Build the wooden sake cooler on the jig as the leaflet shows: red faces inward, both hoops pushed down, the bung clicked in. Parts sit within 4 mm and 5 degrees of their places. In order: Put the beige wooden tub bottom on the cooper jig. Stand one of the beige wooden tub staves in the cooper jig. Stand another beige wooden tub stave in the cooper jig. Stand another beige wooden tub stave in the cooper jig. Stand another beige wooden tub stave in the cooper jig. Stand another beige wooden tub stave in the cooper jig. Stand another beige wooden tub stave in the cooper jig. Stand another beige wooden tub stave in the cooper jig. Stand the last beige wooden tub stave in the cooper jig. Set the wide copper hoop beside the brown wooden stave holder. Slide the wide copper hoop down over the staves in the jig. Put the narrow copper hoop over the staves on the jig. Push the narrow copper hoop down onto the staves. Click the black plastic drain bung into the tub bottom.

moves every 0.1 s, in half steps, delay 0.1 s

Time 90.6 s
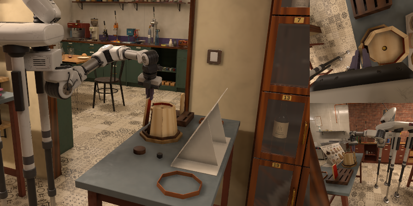C516 R496604615500595533592512463009e437552664

R508508497499500497500
R509512496
R506514496
R505514498
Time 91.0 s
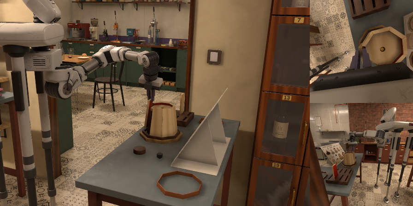C516 R498606615502595532592511463009e437553664

R503516499
R503516499
R503514499501500503500
R501512498
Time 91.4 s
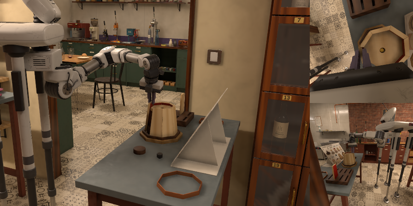C516 R499609615502595532592511463009e438555664

R500510500
R500508500
hold
hold
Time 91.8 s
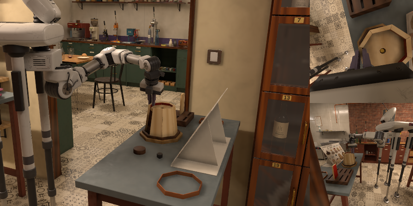C516 R499611615501595533592512463009e439555664

hold
R500500500500500500513
hold
hold
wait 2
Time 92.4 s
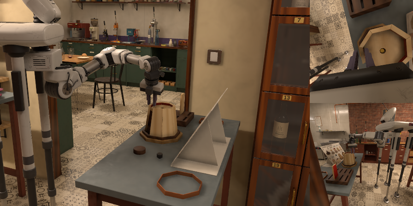C516 R499611615501595533592512463022e439555664

hold
R500490500
R500474500
R505462507
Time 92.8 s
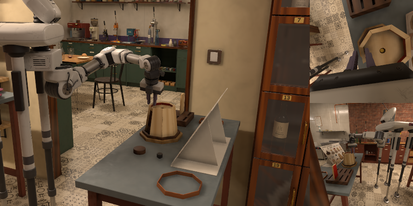C516 R499609615501595533592512463022e439555664

R515460519503500499500
R531466536506500496500
R552478556510500494500
R567490575514500491500
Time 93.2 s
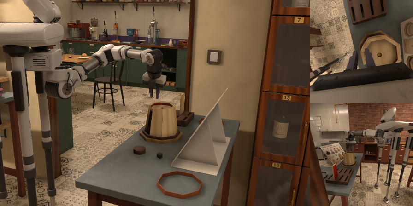C516 R506601622503593536593511464022e438551663

R572498587520502488500
R571502593523502485500
R569504594524502483500
R566506595524502483500
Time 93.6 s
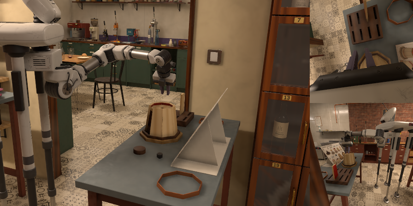C516 R521602642512586550593508465022e438551662

R565506596523502485500
R562508597521502486500
R562508597521502486500
R562510595520502488500
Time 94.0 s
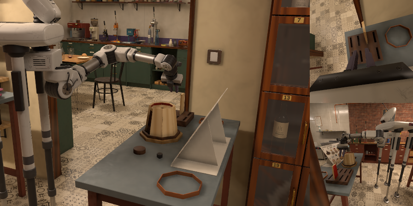C516 R532603660519577561593504465022e439552662

R561512592520502488500
R551512580517502489500
R536510557514504489500
R520508531511504492500
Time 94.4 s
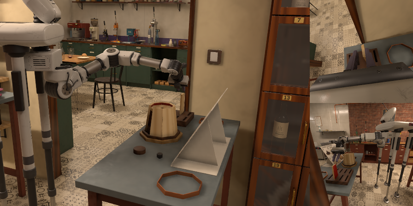C516 R544605678525567570593502464022e442557662

hold
R504500502
R502500501501500498500
hold
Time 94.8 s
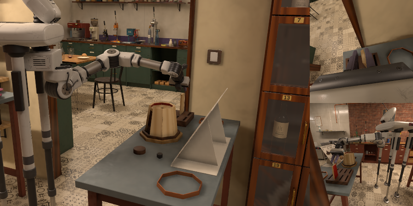C516 R546606681528563572593501463022e443558662

hold
R499510497
R499520497
R500522500
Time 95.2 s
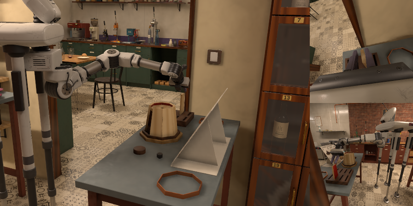C516 R546608681528563572593500463022e443558663

R500518500
R500516500
R500516500
hold
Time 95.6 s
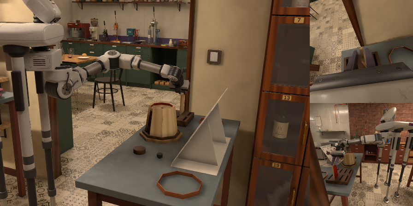C516 R546612681528563572593500463022e443560663

hold
hold
R500500500500500500478
hold
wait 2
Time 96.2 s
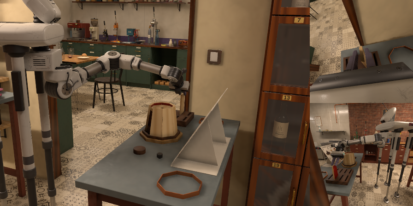C516 R546612681528563572593500463022e443561663

hold
hold
R500488500
R500468500
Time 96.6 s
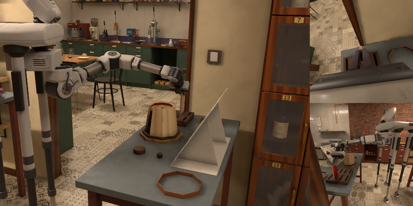C516 R546612681528563572593500463009e443561663

R498452499
R499446497
R499442497500508500500
R496442491500520500500e467490521
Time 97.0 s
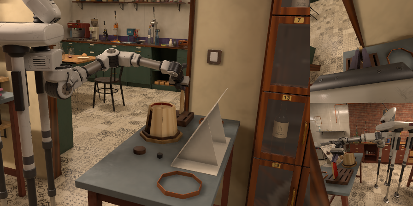C516 R546603681528563572593500463009e442557662

R485442486500530500500e447498538
R472450479498536499500e435508548
R462454474499538497500e425508549
R454464472499536497500e421504545
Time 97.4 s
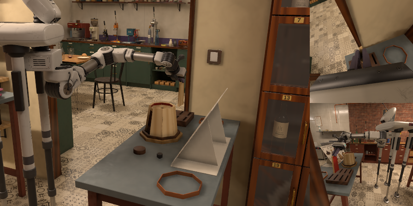C516 R543592677543564564583500445009e432556669

R450472470498536499500
R447478468498538499500
R444484465498538499500
R444488465498538499500
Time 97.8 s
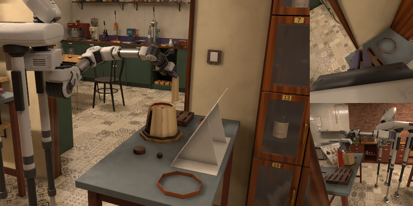C516 R532585671560563549565498424009e414556678

R445490463498538499500
R443492462497538501500
R443496462497538501500
R444498460497538501500
